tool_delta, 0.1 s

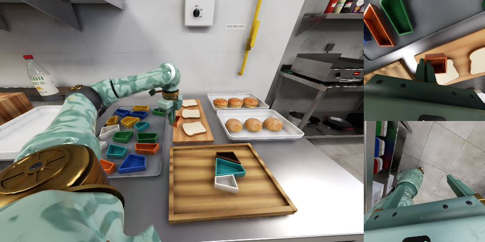R 398 216 -186, 0 100 0, 63 0 -77, 110. L -46 334 492, 1 100 0, 55 -1 84, 3. Base. Head 50 34. Camera 1304, 0 56 83, 100 0 0

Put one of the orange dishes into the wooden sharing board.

R500500500 L436502500500500540497 B500500500
